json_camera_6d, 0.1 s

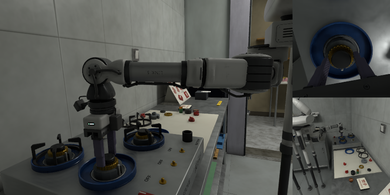R -105 155 495, 4 98 17, 28 -18 94, 53. Base. Camera 372, -5 -98 -18
{"arm": {"position": [-0.105, 0.155, 0.495], "rotation": [-0.960, -0.008, 0.280, 0.277, -0.178, 0.944], "gripper": 0.053}, "base": [0.000, 0.000, 0.000]}

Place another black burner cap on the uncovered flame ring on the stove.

{"arm": {"position": [-0.105, 0.155, 0.495], "rotation": [-0.960, -0.009, 0.280, 0.277, -0.176, 0.945], "gripper": 0.058}, "base": [0.000, 0.000, 0.000]}
